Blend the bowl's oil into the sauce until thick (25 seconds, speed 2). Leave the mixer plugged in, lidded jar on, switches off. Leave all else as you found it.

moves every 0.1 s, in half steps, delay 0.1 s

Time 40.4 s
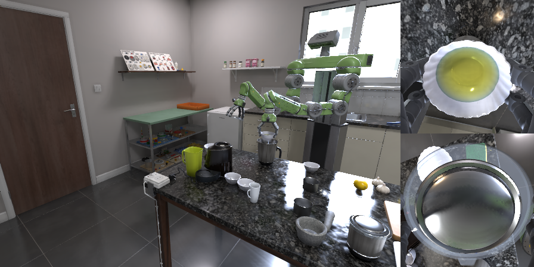C515 R570581672466594495574530560126t518423645i518580643m482580643r482422644e653569683 L613597590501600500408501539075t519548647i518456647m482456647r482544646e687556597

Ri501461508m501457508r501530507 L503496496491500505500
Ri501461509m501457509r501530508 L498490489474498512500
Ri501461509m501457509r501530508 L496486485460498518500
Ri501461509m501457509r501530508 L498488488454500519500
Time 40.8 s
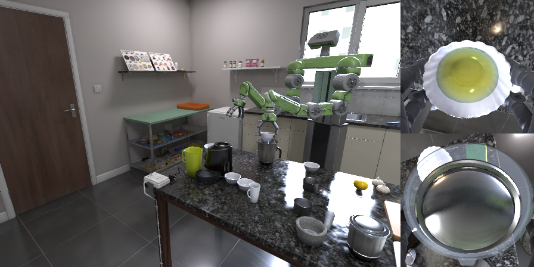C515 R570581672466594495574530560126t518423645i518580643m482580643r482422644e653569683 L612596588495599487408500538075t519548647i518456647m482456647r482544646e689557598

Ri501461508m501458508r501530507 L500492490456500519500
Ri501461508m501458508r501530507 L499496494461500516500
Ri501461509m501457509r501530508 L500498498465500514500
Ri501461509m501457509r501530508 L503498505467500513500
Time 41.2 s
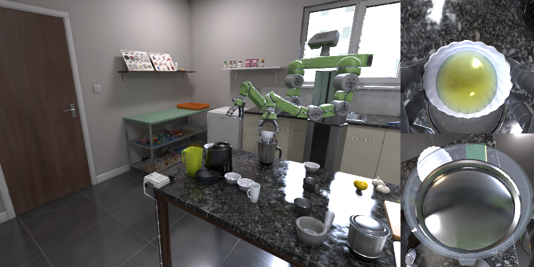C515 R570581672466594495574530560126t518423645i518580643m482580643r482422644e653569683 L611594585482589457408500538075t519548647i518456647m482456647r482544646e694563605

Ri501461509m501457509r501530508 L509500510467500513500
Ri501461508m501457508r501530507 L510500512467500513500
Ri501461508m501457508r501530507 L508500512469500513500
Ri501461508m501458508r501530507 L508502512469500513500
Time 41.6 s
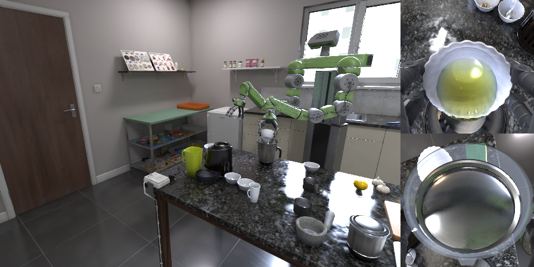C515 R570581672466594495574530560126t518423645i518580643m482580643r482422644e652569683 L612594587474573437408500538075t519548647i518456647m482456647r482544646e700569609

Ri501461509m501457509r501530508 L508504512470500511500
Ri501461509m501457509r501530508 L508506514472500511500
Ri501461509m501457509r501530508 L508504514472500511500
Ri501461508m501458508r501530507 L510504514472500511500
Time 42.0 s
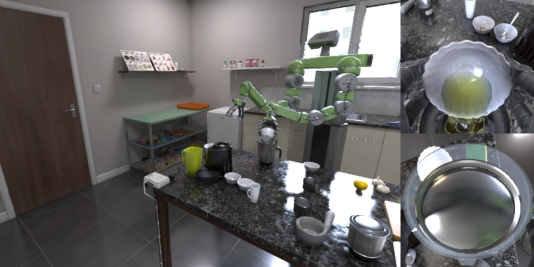C515 R570581672466594495574530560126t518423645i518580643m482580643r482422644e652569683 L613595589468555423407500538075t519548647i518456647m482456647r482544646e704573613

Ri501461508m501458508r501530507 L510502514472500511500
Ri501461509m501457509r501530508 L509498516469500513500
Ri501461509m501457509r501530508 L509496516469500513500
Ri501461509m501457509r501530508 L509496516472500511500
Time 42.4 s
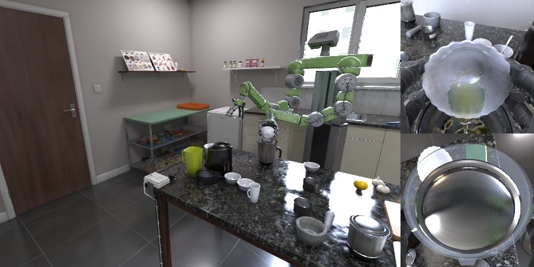C515 R570581672466594495574530560126t518423645i518580643m482580643r482422644e652569683 L614594593464530412408500538075t519548647i518456647m482456647r482544646e707577616

Ri501461508m501457508r501530507 L509496516472500511500t499489500i501519498m501519498r501482499
Ri501461508m501458508r501530507 L509498516472500511500i501519498m501519498r501482499
Ri501461508m501458508r501530507 L509498516472500511500i501519498m501519498r501482499
Ri501461509m501457509r501530508 L509498516474500512500i501519498m501519498r501482498
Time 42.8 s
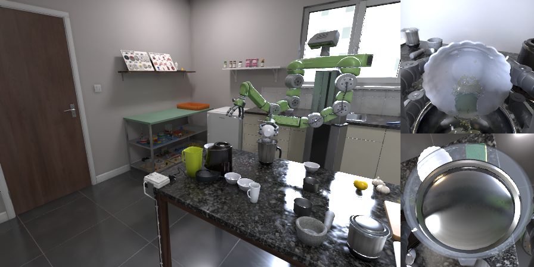C515 R570581672466594495574530560126t518423645i518580643m482580643r482422644e652569683 L616593597462507408408500538075t518548647i518456647m482456647r482544647e707579618

Ri501461509m501457509r501530508 L508498514478500508500i501519498m501519498r501482498
Ri501461509m501457509r501530508 L507500507489500504500i501519498m501519498r501482498
Ri501461508m501458508r501530507 L504498501i501519498m501519498r501482498
Ri501461508m501458508r501530507
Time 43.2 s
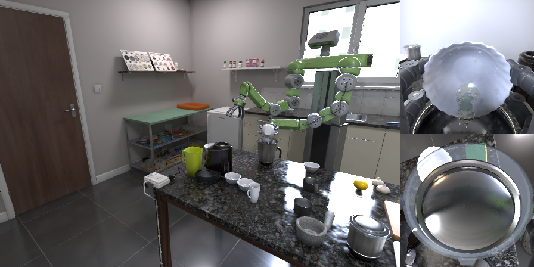C515 R570581672466594495574530560126t518423645i518580643m482580643r482422644e652569683 L616593598462497408408500538075t518548647i518456647m482456647r482544647e707580619

Ri501461509m501457509r501530508
Ri501461509m501457509r501530508
Ri501461509m501457509r501530508
Ri501461508m501458508r501530507
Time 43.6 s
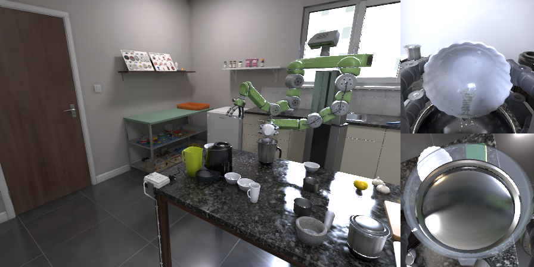C515 R570581672466594495574530560126t518423645i518580643m482580643r482422644e652569683 L616593598462497408408500538075t518548647i518456647m482456647r482544647e707580619

Ri501461508m501458508r501530507
Ri501461508m501457508r501530507
Ri501461509m501457509r501530508
Ri501461509m501457509r501530508
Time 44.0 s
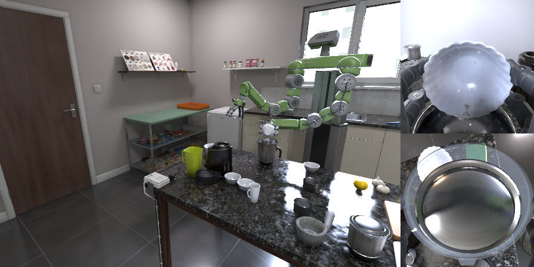C515 R570581672466594495574530560126t518423645i518580643m482580643r482422644e652569683 L616593598462497408408500538075t518548647i518456647m482456647r482544647e707580619

Ri501461509m501457509r501530508
Ri501461508m501458508r501530507
Ri501461508m501458508r501530507
Ri501461509m501457509r501530508
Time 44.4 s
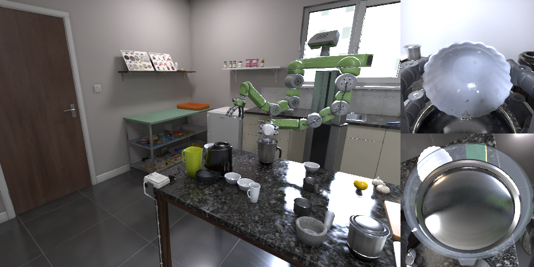C515 R570581672466594495574530560126t518423645i518580643m482580643r482422644e652569683 L616593598462497408408500538075t518548647i518456647m482456647r482544647e707580619

Ri501461509m501457509r501530508
Ri501461509m501457509r501530508
Ri501461508m501458508r501530507
Ri501462508m501458508r501531507
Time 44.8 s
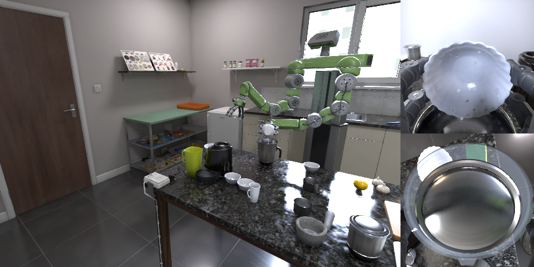C515 R570581672466594495574530560126t518423645i518580643m482580643r482422644e652569683 L616593598462497408408500538075t518548647i518456647m482456647r482544647e707580619

Ri501462508m501457508r501531507
Ri501461509m501457509r501530508
Ri501461509m501457509r501530508
Ri501461509m501457509r501530508
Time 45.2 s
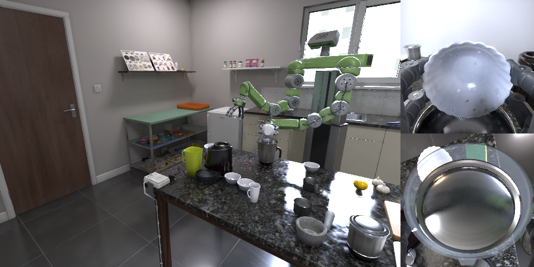C515 R570581672466594495574530560126t518423645i518580643m482580643r482422644e652569683 L616593598462497408408500538075t518548647i518456647m482456647r482544647e707580619

Ri501462508m501457508r501531507
Ri501462508m501457508r501531507
Ri501462508m501457508r501531507
Ri501462509m501457509r501530508
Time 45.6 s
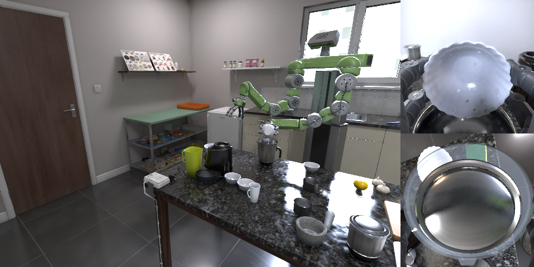C515 R570581672466594495574530560126t518423645i518580643m482580643r482422644e652569683 L616593598462497408408500538075t518548647i518456647m482456647r482544647e707580619

Ri501462509m501457509r501530508
Ri501462509m501457509r501530508
Ri501462508m501457508r501531507
Ri501462508m501457508r501531507
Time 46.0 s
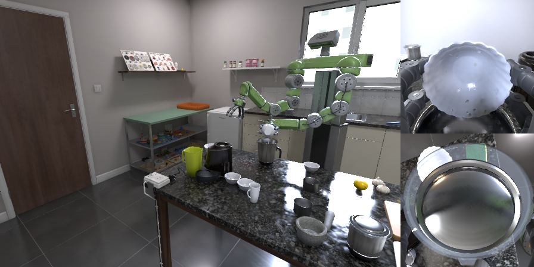C515 R570581672466594495574530560126t518423645i518580643m482580643r482422644e652569683 L616593598462497408408500538075t518548647i518456647m482456647r482544647e707580619

Ri501462508m501457508r501531507
Ri501462509m501457509r501530508
Ri501462509m501457509r501530508
Ri501462509m501457509r501530508
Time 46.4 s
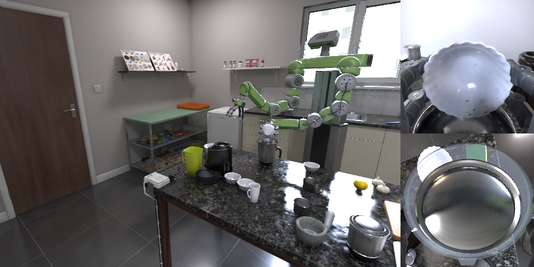C515 R570581672466594495574530560126t518423645i518580643m482580643r482422644e652569683 L616593598462497408408500538075t518548647i518456647m482456647r482544647e707580619

Ri501462508m501457508r501531507 L501500494509500497500
Ri501462508m501457508r501531507 L497500483524500492500
Ri501462508m501457508r501531507 L494498473539500484500
Ri501462509m501457509r501530508 L492498464552500478500
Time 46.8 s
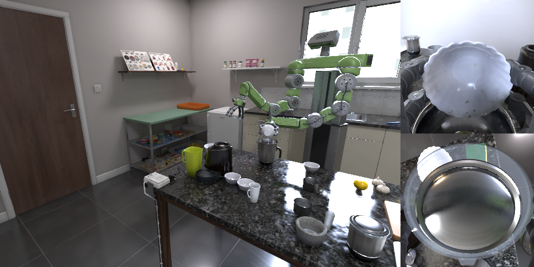C515 R570581672466594495574530560126t518423645i518580643m482580643r482422644e652569683 L615593596462510408408500538075t518548647i518456647m482456647r482544647e707579618

R513490484500494498500i501462509m501457509r501530508 L490498464561500476500
R530478456501486494500i501462509m501457509r501530508e514468488 L488496463567500473500e490486488
R547470429503478492500i501462508m501457508r501531507 L488492465570500471500
R560466409504470490500i501462508m501457508r501531507 L489490470570500471500
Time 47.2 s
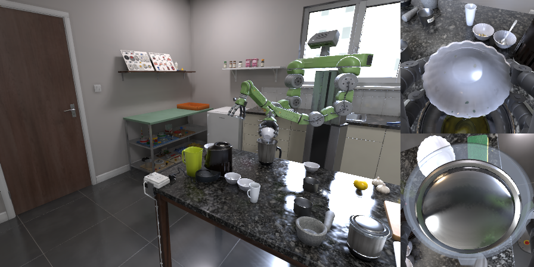C515 R574578666469595494570527565126t518423645i518580643m482580643r482422644e654566682 L613594589469557424408500538075t518548647i518456647m482456647r482544647e705576613

R566474398504466489500i501462508m501457508r501531507 L494492477569500473500
R569482394504464489500i501462509m501457509r501530508 L498494488569500473500
R571496392504464490500i501462509m501457509r501530508 L512492467559500477500
R571510392504466490500i501462509m501457509r501531508 L529486424539498484500
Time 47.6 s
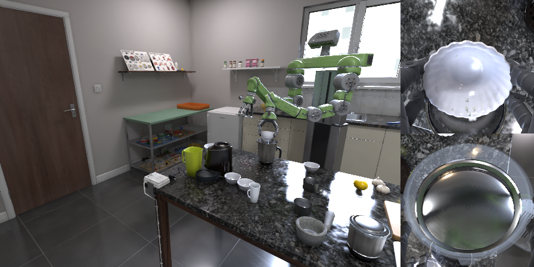C515 R590574640479597490550519584126t518423645i518580643m482580643r482422644e661556674 L612594583487594467407500538075t518548647i518456647m482456647r482544647e693563602

R569522392505466493500i501462508m501457508r501531507 L545488390524494490500
R569532394503468494500i501462508m501457508r501531507 L553494379515494492500
R568542398503470494500i501462508m501457508r501531507 L557502378511492494500
R563552403503470496500i501462509m501457509r501531508 L557506382509492495500
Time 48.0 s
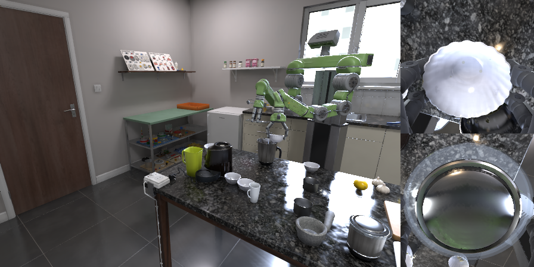C515 R603580620486598490532514594126t518423645i518580643m482580643r482422644e664557668 L621593562493598480406501535075t518548647i518456647m482456647r482544647e694561592

R557558412501472496500i501462509m501457509r501531508 L560514386509492495500
R549558425500478498500i501462508m501457508r501531507 L561522389509490495500e522488451
R538554446503484496500i501462508m501457508r501531507 L565528391509490495500
R521550469505490493500i501462508m501457508r501531507 L569532394507488497500
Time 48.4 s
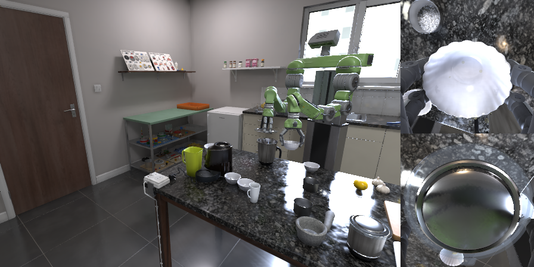C515 R614593601490599490514511598126t518423645i518580643m482580643r482422644e667564660 L634597536498599488404501528075t518548647i518456647m482456647r482544647e699559581

R508548487510496490500i501462509m501457509r501531508 L570538398506488499500
R503548496512498488500i501462509m501457509r501531508 L571544403506488499500
R500536500512500490500i501462509m501457509r501531508 L571546406506486499500
R499516504i501462508m501457508r501531507 L574550411506486501500
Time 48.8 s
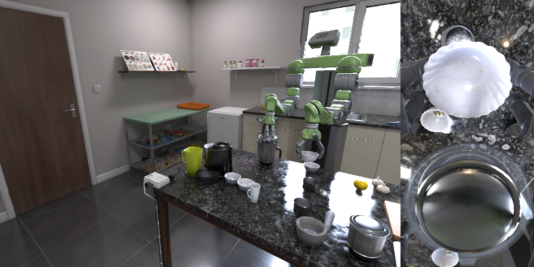C515 R616604598499600499511501599126t518423645i518580643m482580643r482422644e665566655 L649607514500600495402501519075t518548647i518456647m482456647r482544647e704561570

Ri501462508m501457508r501531507 L578554414504486501500
Ri501462509m501457509r501531508 L579558416502484500500
Ri501462509m501457509r501531508 L578558420502484500500
Ri501462509m501457509r501531508 L578562424502484500500
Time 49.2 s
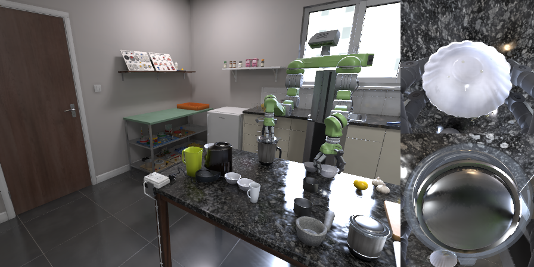C515 R616605598500600500511500599126t518423645i518580643m482580643r482422644e664566655 L666620494500600499400500508075t518548647i518456647m482456647r482544647e709564560

Ri501462508m501457508r501531507 L567566438500484500500
Ri501462508m501457508r501531507 L548570457498488500500
Ri501462508m501457508r501531507 L526570478
Ri501462509m501457509r501531508 L509562495498498502500
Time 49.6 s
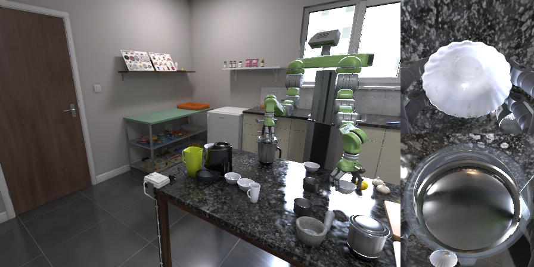C515 R616605598500600500511500599126t518423645i518580643m482580643r482422644e664566655 L679635481500600501400500498075t518548647i518456647m482456647r482544647e713565550

Ri501462509m501457509r501531508 L500548502
Ri502462509m502457509r501531508 L497534504
R502498502i502462508m502457508r501531507 L499518504
Ri502462508m502457508r501531507
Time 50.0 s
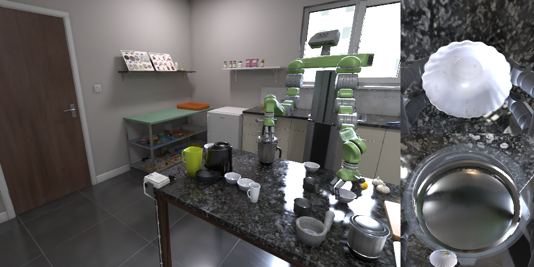C515 R616605598500600500511500599126t518423645i518580643m482580643r482422644e664566655 L679646481499600501400499497075t518548647i518456647m482456647r482544647e713567549

Ri502462508m502457508r501531507 L500498502
Ri502462509m502457509r501531508
Ri502462509m502457509r501531508
Ri502462509m502457509r501531508 Lt500494500i500510499m500510499r500491499
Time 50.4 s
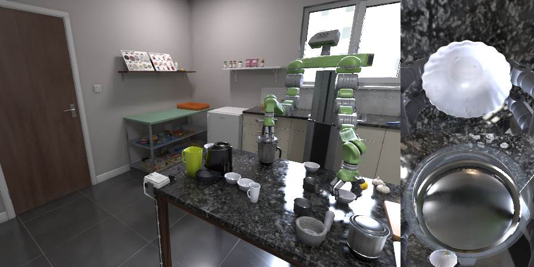C515 R616605598500600500511500599126t518423645i518580643m482580643r482422644e664566655 L679646481499600500400499498075t518548647i518456647m482456647r482544647e713567549

Ri502462508m502457508r501531507 Lt500501500i500501500m500501500r500500501
Ri502462508m502457508r501531507 Li500499500m500499500r500501500
Ri502462509m502457509r501531508 Lt500502500i500499500m500499500r500501500
Ri502462509m502457509r501531508 Lt500501500i500498500m500498500r500502500
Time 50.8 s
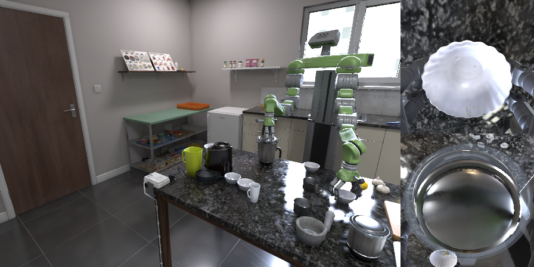C515 R616605598500600500511500599126t518423645i518580643m482580643r482422644e664566655 L679646481499600500400499498079t518550646i518454647m482454646r482546647e713567549

Ri502462509m502457509r501531508 Lt500502500i500498500m500498500r500503500
Ri502462508m502457508r501531507 Lt500508500i500489500m500490500r500511500
Ri502462508m502457508r501531507 Lt500513500i500485500m500486500r500514500
Ri502462508m502457508r501531507 Lt500509500i500488500
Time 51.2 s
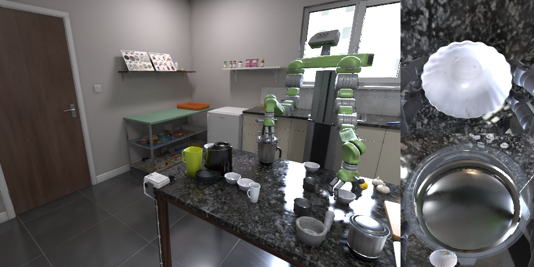C515 R616605598500600500511500599126t518423645i518580643m482580643r482422644e664566655 L679646481499600500400499498091t518555647i518448647m482449647r482552647e713568549

Ri502462509m502457509r501531508
Ri502462509m502457509r501531508
Ri502462509m502457509r501531508
Ri502462508m502457508r501531507
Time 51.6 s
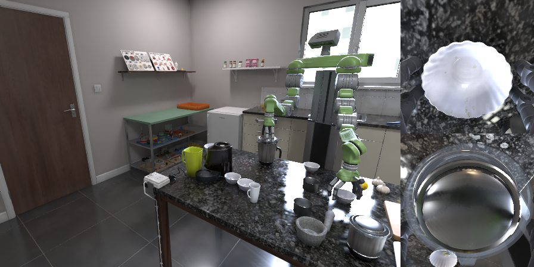C515 R616605598500600500511500599126t518423645i518580643m482580643r482422644e664566655 L679646481499600500400499498106t518561647i518440647m482440647r482561647e713568549

Ri502462508m502457508r501531507
Ri502462508m502457508r501531507
Ri502462509m502457509r501531508
Ri502462509m502457509r501531508
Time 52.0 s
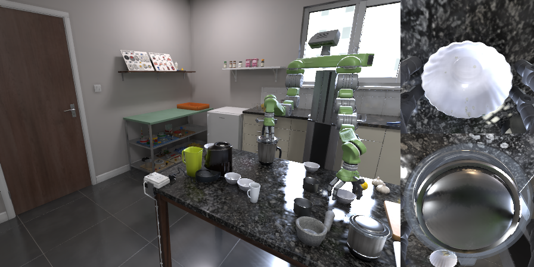C515 R616605598500600500511500599126t518423645i518580643m482580643r482422644e664566655 L679646481499600500400499498106t518561647i518440647m482439647r482561647e713568549

Ri502462509m502457509r501531508
Ri502462508m502457508r501531507
Ri502462508m502457508r501531507
Ri502462508m502457508r501531507
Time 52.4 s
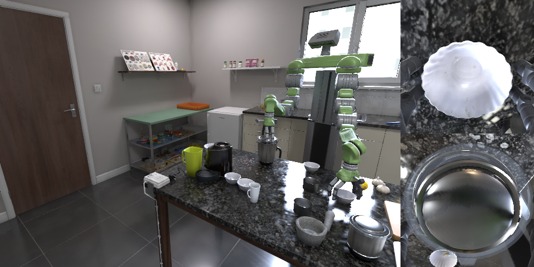C515 R616605598500600500511500599126t518423645i518580643m482580643r482422644e664566655 L679646481499600500400499498106t518561647i518440647m482439647r482561647e713568549

Ri502462509m502457509r501531508 L499496506
Ri502462509m502457509r501531508
Ri502462509m502457509r501531508
Ri502462508m502457508r501531507
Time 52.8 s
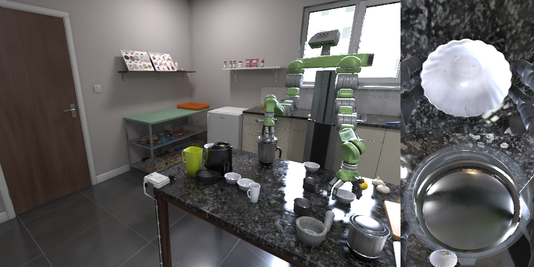C515 R616605598500600500511500599126t518423645i518580643m482580643r482422644e664566655 L678646481499600500400499498106t518561647i518440647m482439647r482561647e713568549

Ri502462508m502457508r501531507
Ri502462508m502457508r501531507
R500502500i502462509m502457509r501531508
R501506496i502462509m502457509r501531508
